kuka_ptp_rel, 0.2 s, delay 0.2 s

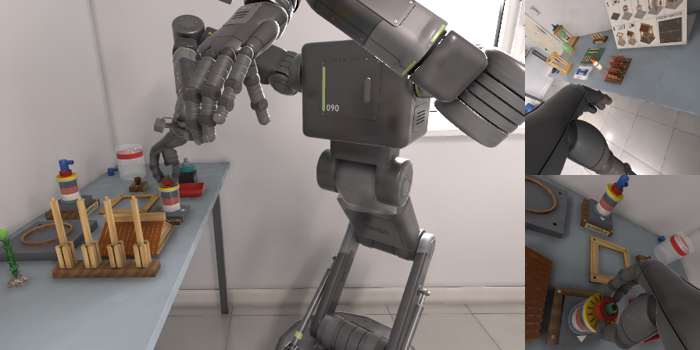R joints -40 121 14 129 62 -79 144, 340 -418 122, 0 0 -100, 23 -97 0, 34, tips 15 19 124, 25 68 126, 6 69 125, -10 43 57, -22 42 51. L joints 86 21 -52 91 49 -106 51, 550 91 351, 0 0 -100, -100 0 0, 96, tips 15 12 123, 21 -106 124, 4 -106 125, -13 -107 122, -28 -104 102. Torso joints 310. Base. Camera 837 397 419, -71 -64 -31, -66 75 -3

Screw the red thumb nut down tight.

R: PTP_REL {A1 13.45, A2 2.08, A3 -17.36, A4 -0.05, A5 -8.49, A6 18.91, A7 -14.58}
R: GRIP(40.1)
R: SET_middle({middle_x 0.0, middle_y -1.0, middle_z 0.0})
R: SET_little({little_x -0.1, little_y 0.0, little_z 1.4})
L: PTP_REL {A1 0.07, A2 0.07, A3 0.08, A4 -0.12, A5 0.07, A6 0.03, A7 -0.14}
SET_torso({t1 -0.8})
